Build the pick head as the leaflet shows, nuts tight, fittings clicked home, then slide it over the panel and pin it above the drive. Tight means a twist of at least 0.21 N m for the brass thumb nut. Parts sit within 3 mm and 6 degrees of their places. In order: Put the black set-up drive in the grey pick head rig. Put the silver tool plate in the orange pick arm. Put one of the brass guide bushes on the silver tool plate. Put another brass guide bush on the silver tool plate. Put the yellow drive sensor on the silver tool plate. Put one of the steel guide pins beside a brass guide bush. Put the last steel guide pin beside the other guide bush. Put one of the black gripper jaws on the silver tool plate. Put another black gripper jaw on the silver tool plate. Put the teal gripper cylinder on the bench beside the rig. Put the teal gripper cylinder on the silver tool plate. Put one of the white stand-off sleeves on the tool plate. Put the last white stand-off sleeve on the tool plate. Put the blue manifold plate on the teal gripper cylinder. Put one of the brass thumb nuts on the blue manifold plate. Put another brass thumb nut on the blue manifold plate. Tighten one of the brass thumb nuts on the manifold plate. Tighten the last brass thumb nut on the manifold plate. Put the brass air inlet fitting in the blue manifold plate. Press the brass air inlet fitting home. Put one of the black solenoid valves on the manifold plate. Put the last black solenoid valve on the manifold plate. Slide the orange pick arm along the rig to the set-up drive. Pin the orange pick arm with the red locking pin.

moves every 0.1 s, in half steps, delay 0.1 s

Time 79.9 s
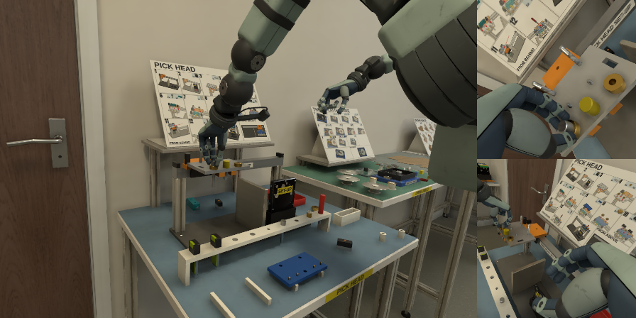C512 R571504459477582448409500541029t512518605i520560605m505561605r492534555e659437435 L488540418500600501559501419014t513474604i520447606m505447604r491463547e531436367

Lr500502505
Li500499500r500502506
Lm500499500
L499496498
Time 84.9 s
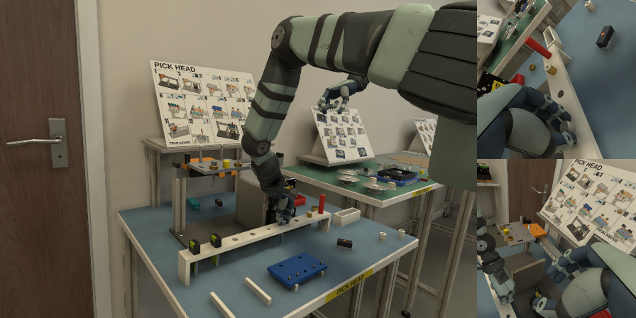C512 R571504459477582448409500541029t512518605i520560605m505561605r492534555e659437435 L538584431500600500436500423009t513473605i521450606m505452605r491467556e526473388

Lt501490496i498509497m500504497r500500497
L500496496t501487495i498509497m500505497
L501478497i498509497
L499454498r500500498
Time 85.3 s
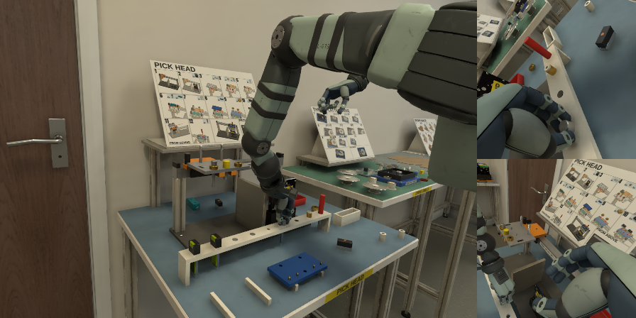C512 R571504459477582448409500541029t512518605i520560605m505561605r492534555e659437435 L538583431500600500436500423006t512471603i520451606m505453604r491466553e526473388

L501426497t502491497m499503499r500500498
L501404497t502493499i498508498m499502500r500500498
L497394495500494500500t502492498r500500498
L490394494500486500500t502489497i498509497m500502499r500499498
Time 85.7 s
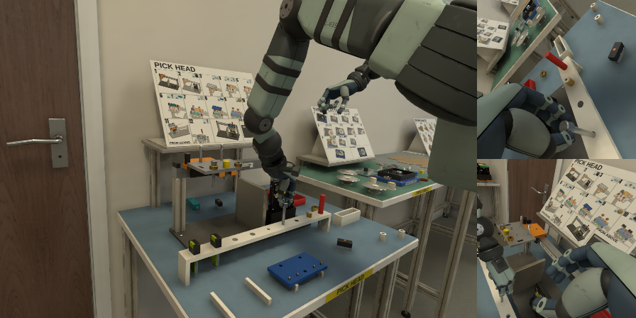C512 R571504459477582448409500541029t512518605i520560605m505561605r492534555e659437435 L537567431500600501437500423007t512472604i520451606m505453604r491466551e529461385

L472400488499470498500t503487496m500503499r500499498
L456402484499456498500r500499498
L446406478500448500500t503487496i498510497m500504499
L441408479500446500500i498511496r500499499
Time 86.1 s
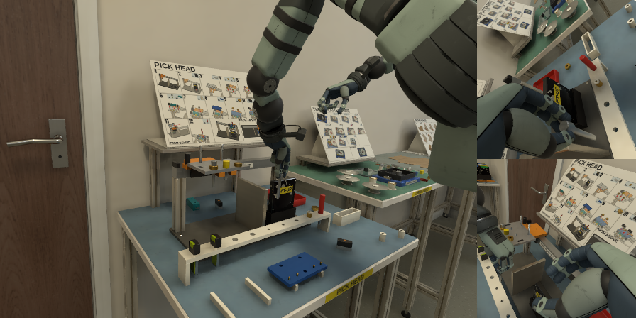C512 R571504459477582448409500541029t512518605i520560605m505561605r492534555e659437435 L531547429500600500457500410006t512471604i521451606m505454604r491465548e533443375

L436412482500444500500
L430416487498444501500t502492497i497509496m500501499r500499499
L424428496498444501500i497509497r500499499
L422442506501444502500
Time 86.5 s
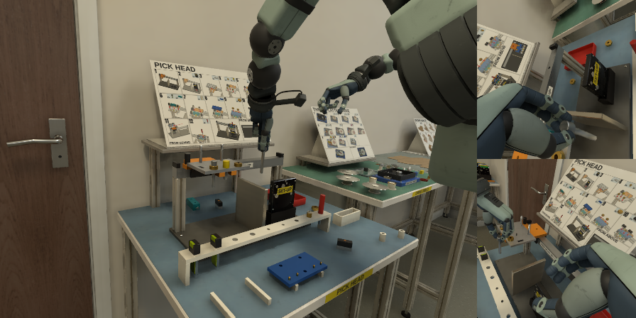C512 R571504459477582448409500541029t512518605i520560605m505561605r492534555e659437435 L517529426500600499496499400006t512472604i521452606m505454604r491464547e539431363

L432466510501450502500t503490497
L447484512500460500500
L468498509500472500500
L483504503501482502500
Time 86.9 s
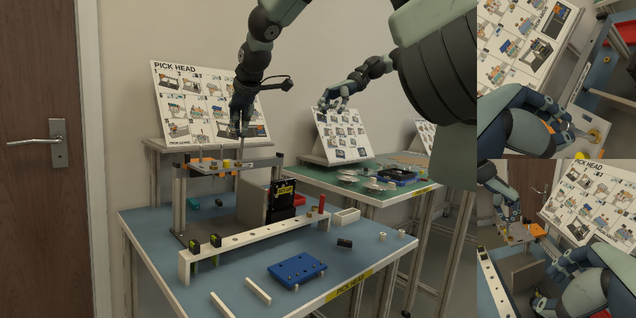C512 R571504459477582448409500541029t512518605i520560605m505561605r492534555e659437435 L504523429500600499529499404006t512471604i521451606m505454604r491464547e542429362

L495504499501490502500
L501502497
hold
hold
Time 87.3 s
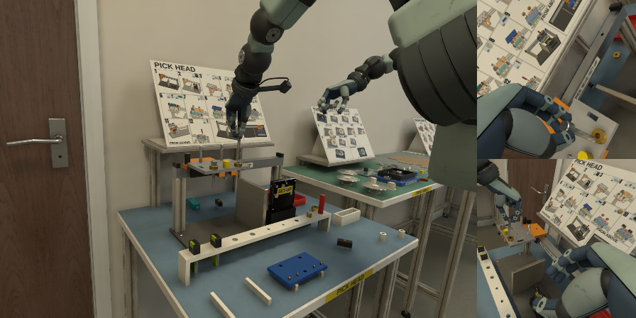C512 R571504459477582448409500541029t512518605i520560605m505561605r492534555e659437435 L503524430499600499535500406006t512471604i521451606m505454604r491464547e543429363

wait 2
L500500496505500497500
L500504496514500492500e478504499
L497508495517500493500
hold
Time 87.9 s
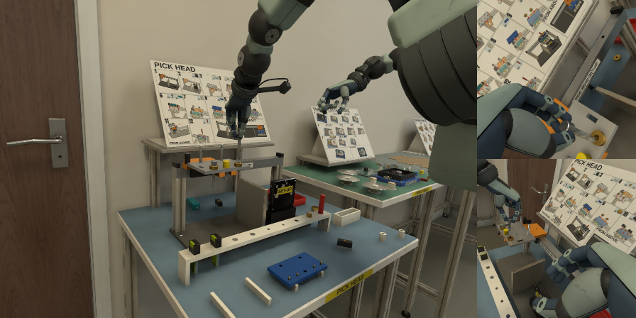C512 R571504459477582448409500541029t512518605i520560605m505561605r492534555e659437435 L503525430502600505535504406006t512471604i521451606m505454604r491464547e540430363

L500504496
L502504499i497510496m501500500
L502504499
L501502497
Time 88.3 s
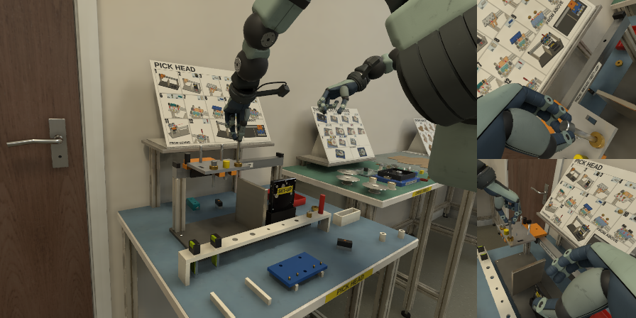C512 R571504459477582448409500541029t512518605i520560605m505561605r492534555e659437435 L503526430503600508535506406006t512471604i521451606m505454604r491464547e539430363

L500504496
L500506496
L500510496
L501510497
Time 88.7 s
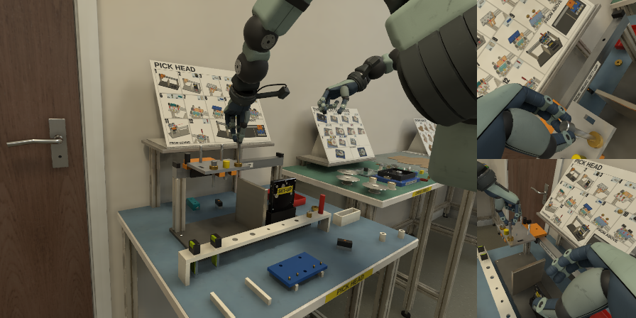C512 R571504459477582448409500541029t512518605i520560605m505561605r492534555e659437435 L503527430503600507535506406006t512472604i520451606m506453604r491464547e538431364

L501510497
L501510497
L501510497
L499510498
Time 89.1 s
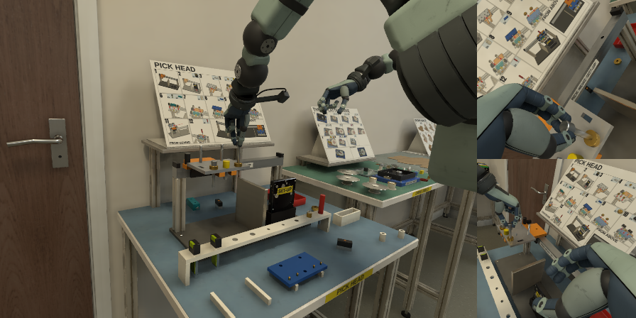C512 R571504459477582448409500541029t512518605i520560605m505561605r492534555e659437435 L503530430503600507535506406006t512472604i520451606m506453604r491464547e538432365

L499510498
L500510496
L500510496
L501510497t504490497m500501500
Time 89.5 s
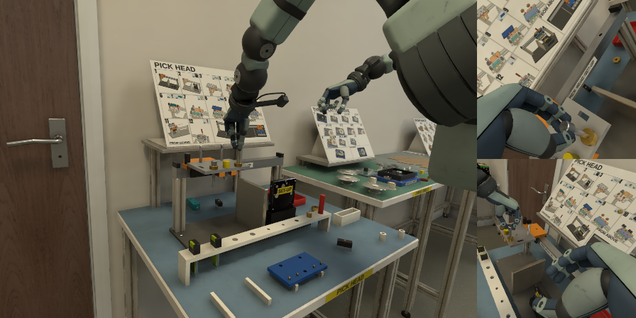C512 R571504459477582448409500541029t512518605i520560605m505561605r492534555e659437435 L503532430503600507535506406006t512472604i520451606m506453604r491464547e537433366

L501510497
L501510497
L501510497
L499508498
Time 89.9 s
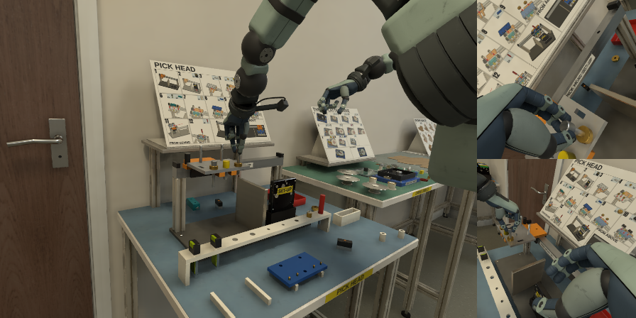C512 R571504459477582448409500541029t512518605i520560605m505561605r492534555e659437435 L503534430503600507535506406006t513472604i520451606m506454605r491464547e536434367

L501510497
L500510496
L500510496
L499508498
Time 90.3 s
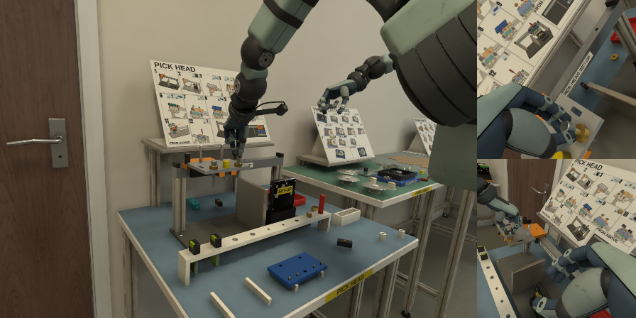C512 R571504459477582448409500541029t512518605i520560605m505561605r492534555e659437435 L503537430503600507535506406006t513472604i520451606m506454605r491464547e535435368

L501510497
L501510497
L501510497
L499510498
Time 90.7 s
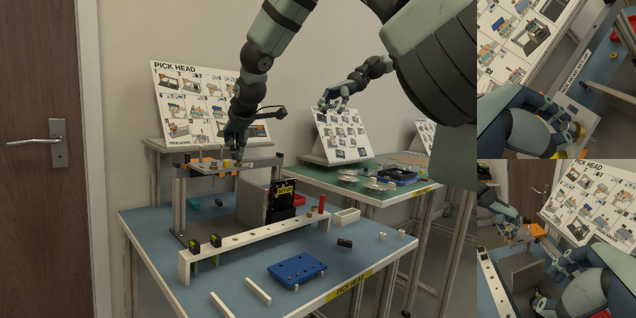C512 R571504459477582448409500541029t512518605i520560605m505561605r492534555e659437435 L503539430503600507535506406006t513472604i520451606m506454605r491464547e534437369

L501508497
Lt502490497
hold
Lt502489497i498511496
